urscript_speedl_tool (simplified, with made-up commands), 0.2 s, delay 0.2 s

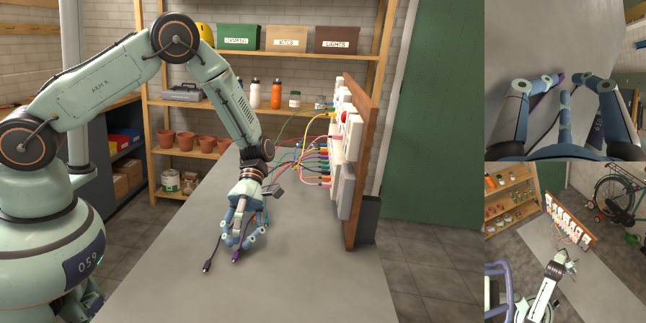R 3 441 626, -19 61 -77, -91 -41 -10, 25, tips 0 -21 147, 18 10 147, -18 10 146. Base. Camera 477, 1 36 93, 100 -3 0

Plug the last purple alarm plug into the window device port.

speedl(in_tool([-0.016, -0.010, 0.022, 0.00, 0.00, 0.00]), a=5)
rq_move(209)
set_thumb([0.000, 0.000, 0.000])
set_index([0.000, 0.000, 0.000])
set_middle([0.000, 0.000, 0.000])
set_base([0.000, 0.000, 0.00])
